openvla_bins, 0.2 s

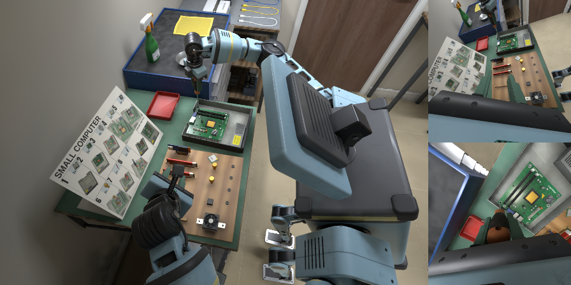R -78 -256 1101, 0 56 83, 59 67 -46, 33. L -107 91 656, 0 -31 95, 81 55 18, 35. Base. Camera 911, 0 -59 -81

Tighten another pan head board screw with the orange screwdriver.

128 128 127 129 82 65 0 128 128 128 128 128 128 80 128 128 128
